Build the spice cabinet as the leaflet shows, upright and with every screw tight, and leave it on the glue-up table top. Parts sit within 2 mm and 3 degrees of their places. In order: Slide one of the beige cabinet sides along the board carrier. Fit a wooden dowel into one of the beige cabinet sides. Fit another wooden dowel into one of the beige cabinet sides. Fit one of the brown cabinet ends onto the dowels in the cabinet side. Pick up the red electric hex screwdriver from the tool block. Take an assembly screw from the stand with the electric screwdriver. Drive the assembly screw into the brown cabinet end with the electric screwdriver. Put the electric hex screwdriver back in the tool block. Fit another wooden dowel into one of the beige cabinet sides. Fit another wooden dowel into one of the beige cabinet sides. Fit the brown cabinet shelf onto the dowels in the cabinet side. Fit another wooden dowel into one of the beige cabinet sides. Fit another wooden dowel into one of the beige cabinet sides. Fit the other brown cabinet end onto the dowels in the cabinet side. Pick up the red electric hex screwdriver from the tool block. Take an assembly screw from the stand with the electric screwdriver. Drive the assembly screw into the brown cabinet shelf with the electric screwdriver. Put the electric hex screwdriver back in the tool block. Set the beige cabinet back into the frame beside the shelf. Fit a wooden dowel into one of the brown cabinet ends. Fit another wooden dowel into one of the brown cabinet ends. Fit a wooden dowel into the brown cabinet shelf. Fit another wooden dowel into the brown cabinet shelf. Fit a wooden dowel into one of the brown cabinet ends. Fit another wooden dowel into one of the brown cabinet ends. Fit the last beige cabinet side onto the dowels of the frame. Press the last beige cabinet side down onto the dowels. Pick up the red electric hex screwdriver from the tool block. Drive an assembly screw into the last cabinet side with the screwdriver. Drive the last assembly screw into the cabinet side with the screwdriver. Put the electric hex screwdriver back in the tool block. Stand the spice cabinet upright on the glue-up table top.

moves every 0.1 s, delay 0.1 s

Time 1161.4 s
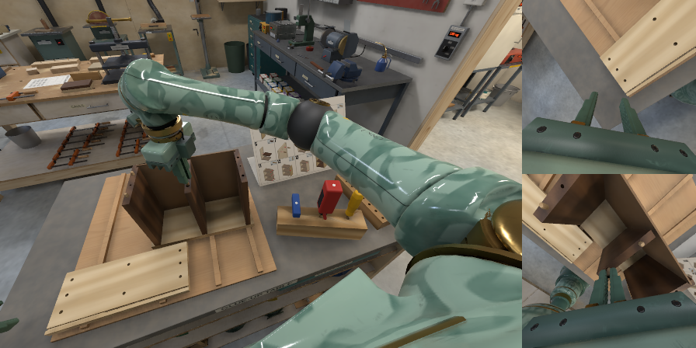C545 R454588334501600501523499597006e525550334 L372620272479592533577536448040e376565182 E470545

R499508502
R499510503499501500500
R500513504
R499501502500500500500
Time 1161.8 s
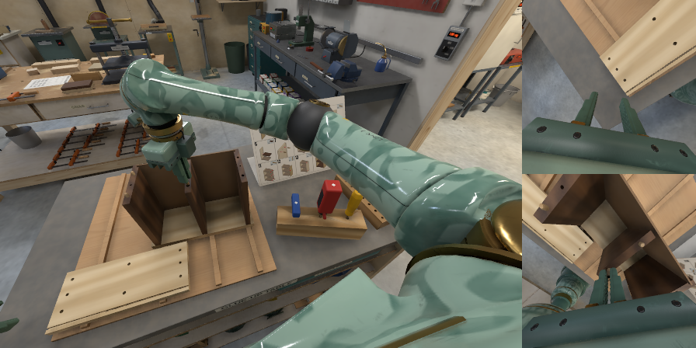C545 R454588335500600500523500597006e525550335 L372620272479592533577536448040e376565183 E470545

hold
hold
R501500499
hold
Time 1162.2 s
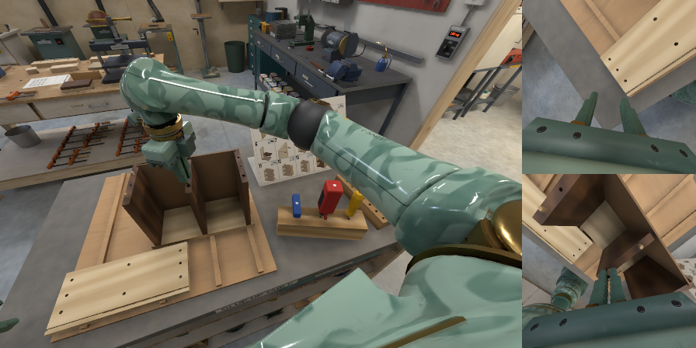C545 R454588335501600501523499597006e525550334 L372620272480592533577536448040e376565182 E470545

hold
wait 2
R500501500
R500502500
hold
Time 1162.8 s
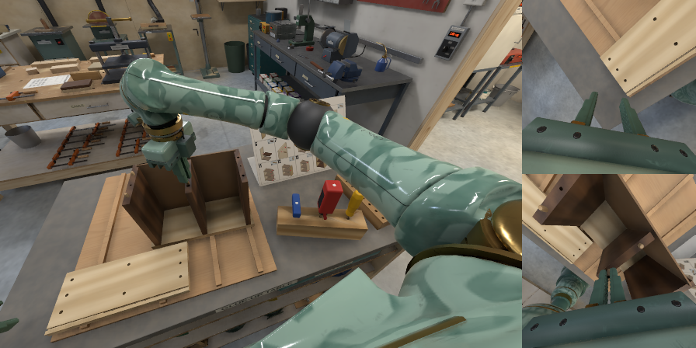C545 R454588335500600501523499597006e525550334 L372620272479592533577536448040e376565182 E470545

R500503500
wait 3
R501503500
hold
hold
R501503499
R500503499
R499503499
hold
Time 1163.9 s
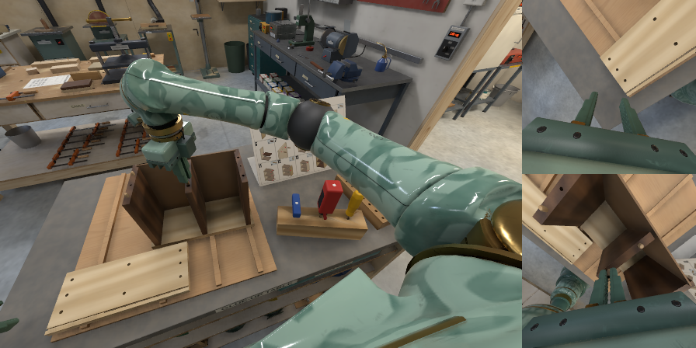C545 R454588335500600501523499597006e525550334 L372620272480592533577536448040e376565182 E470545

R499503500
R499503501
hold
R500503502
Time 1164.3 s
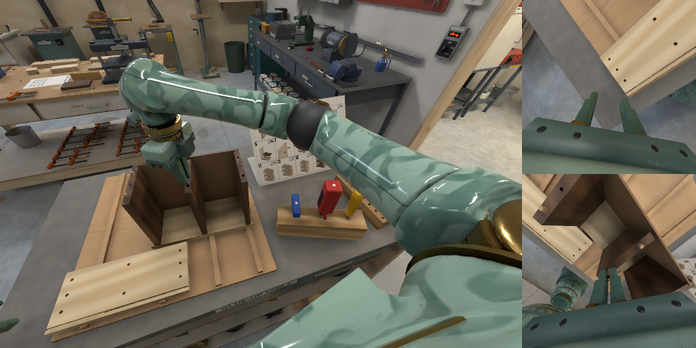C545 R454588335501600500523499597006e524550334 L372620272479592533577536448040e376565182 E470545

R501503502
R501503503
R501503502
R502503502
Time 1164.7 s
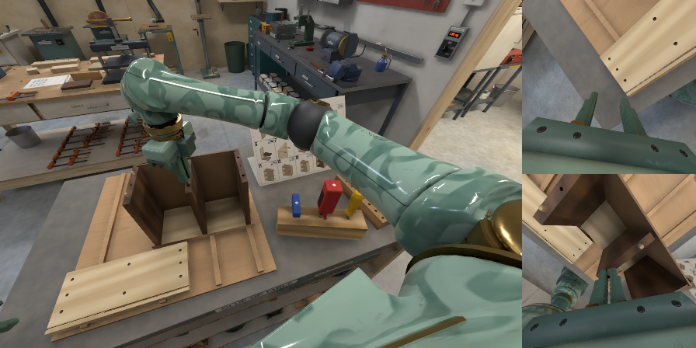C545 R454588335500600500523500597006e525550334 L372620272480592533577536448040e376565182 E470545

R503503502
R503503501
R502503499
hold
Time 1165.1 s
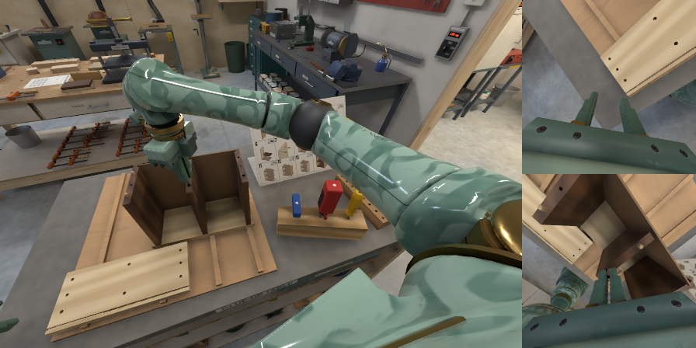C545 R454588335500600501523499597006e526550334 L372620272480592533577536448040e376565182 E470545

R502503498
R501504497
R501503496
R500503496
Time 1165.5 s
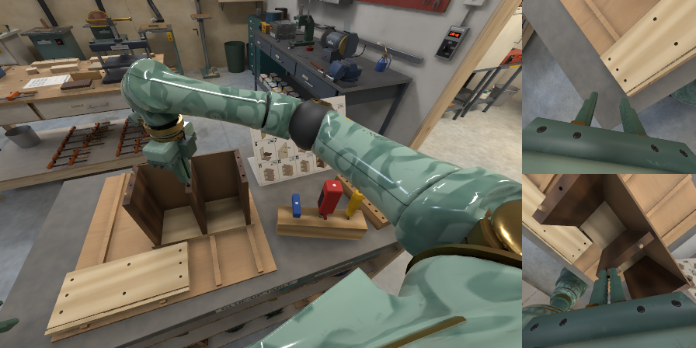C545 R454588335500600502523498597006e526550334 L372620272480592533577536448040e376565182 E470545

R499503497
R498503497
R497503497
R497503498
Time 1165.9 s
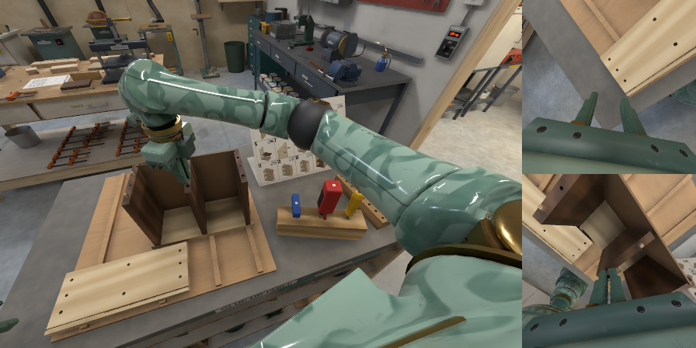C545 R454588334501600501523498597006e524549334 L372620272479592533577536448040e376565182 E470545

R497503499
R497503500
R498503502
R498503503
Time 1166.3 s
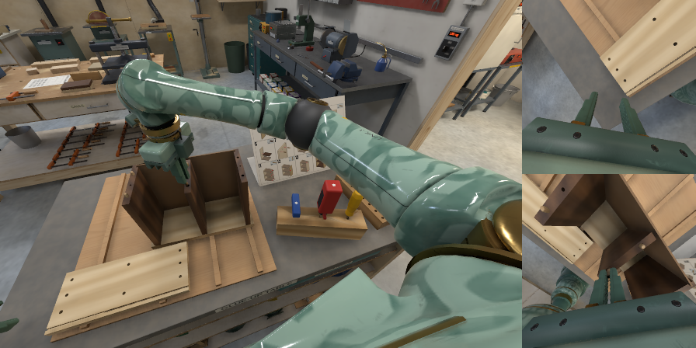C545 R453588335501600501523499597006e524549334 L372620272479592533577536448040e376565182 E470545

R499503503
R500503504
R501503505
R502503505
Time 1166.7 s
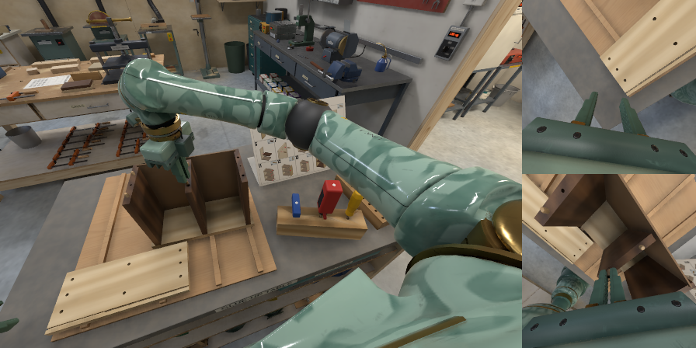C545 R453588335501600500523500597006e524550334 L372620272479592533577536448040e376565182 E470545

R502503504
R503503504
R504503502
R505503501
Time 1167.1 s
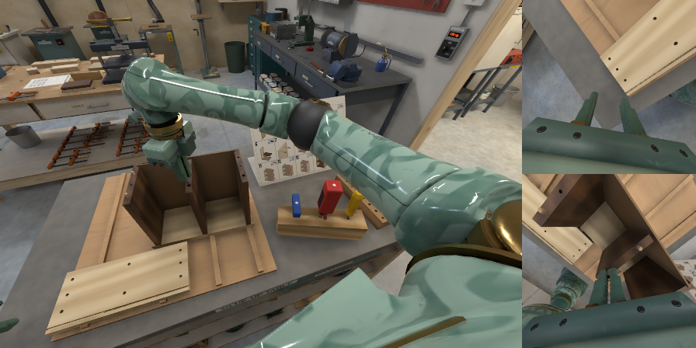C545 R454588336500600500523500597006e525550334 L372620272480592533577536448040e376565182 E470545

hold
R504503499
R504503498
R503503497
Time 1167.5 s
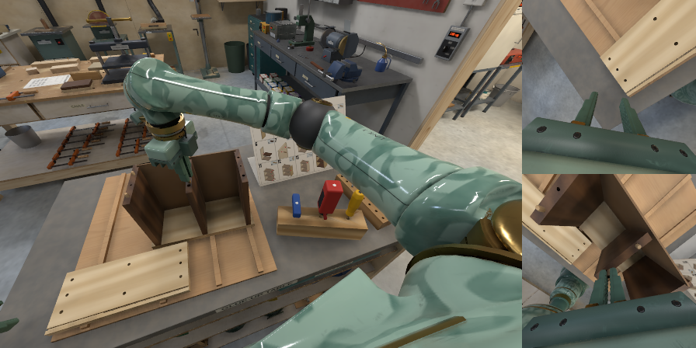C545 R455588336500600501523499597006e526550334 L372620272480592533577536448040e376565182 E470545

R502503496
R501504496
R501503495
R501503494
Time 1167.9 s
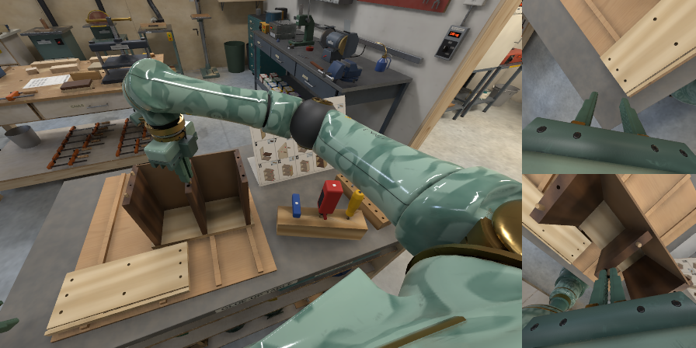C545 R455588335500600502523498597006e526550334 L372620272480592533577536448040e376565182 E470545

R500503495
R499503496
R498503496
hold
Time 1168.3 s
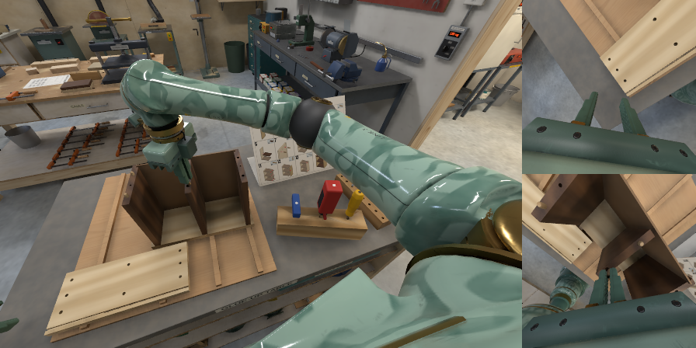C545 R455588334501600502523498597006e526549334 L372620272479592533577536448040e376565182 E470545

R498503497
R497503497
hold
R500501500
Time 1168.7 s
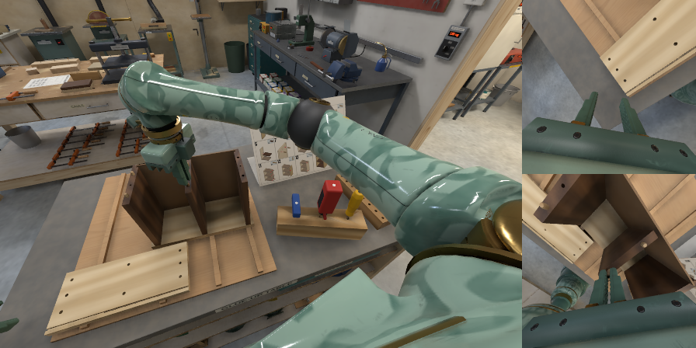C545 R454589334501600501523499597006e525549334 L372620272480592533577536448040e376565182 E470545

R502501500
R501502500
R501503500
R500504500
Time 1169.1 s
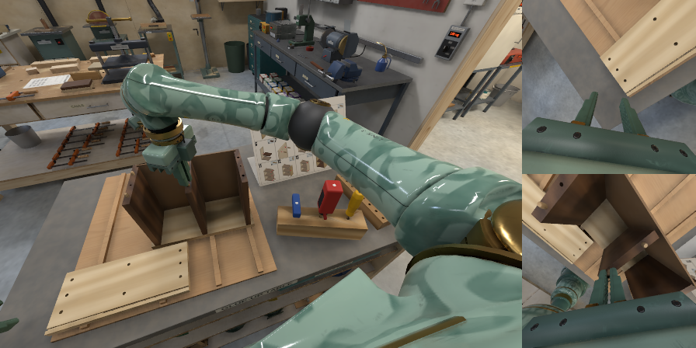C545 R454590334501600501523499597006e526550334 L372620272480592533577536448040e376565182 E470545

R500505500
R501506500
R501507500
R501508500500500499500
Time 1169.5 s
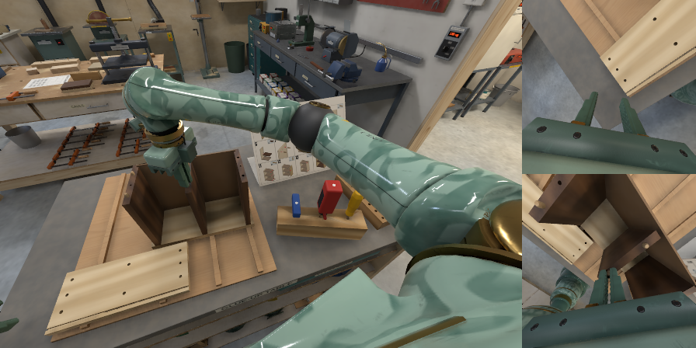C545 R454591334500600501523499597006e526551334 L372620272479592533577536448040e376565182 E470545

hold
hold
R500507500500500500500
hold
hold
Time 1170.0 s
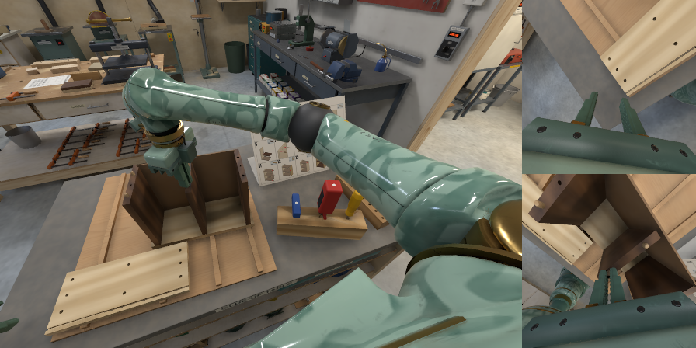C545 R454591334500600501523499597006e526552334 L372620272479592533577536448040e376565182 E470545

R500506500
hold
hold
hold
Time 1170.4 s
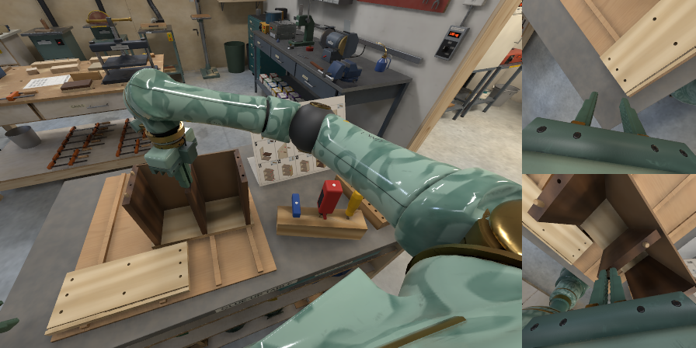C545 R454591334500600501523499597006e526552334 L372620272480592533577536448040e376565182 E470545

R500505500
R501505500
R501505500
R501505500
